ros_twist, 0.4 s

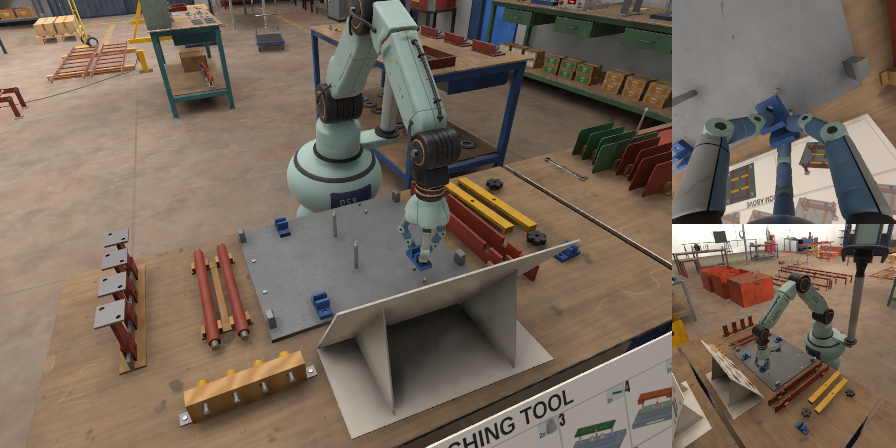R 506 -16 93, 0 -1 -100, 86 50 -1, 20, tips 0 -22 146, 9 5 145, -18 11 145. Base. Camera 1090 -436 676, -76 28 -58, 37 93 -4

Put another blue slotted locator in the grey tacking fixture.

twist: {linear: {x: 0.003, y: 0.014, z: -0.015}, angular: {x: 0.00, y: 0.00, z: 0.00}}
gripper: {position: 0.005}
thumb: {thumb_x: 0.000, thumb_y: 0.000, thumb_z: 0.000}
index: {index_x: 0.002, index_y: 0.001, index_z: 0.002}
middle: {middle_x: -0.001, middle_y: -0.003, middle_z: 0.000}
cmd_vel: {linear: {x: 0.000, y: 0.000}, angular: {z: 0.000}}
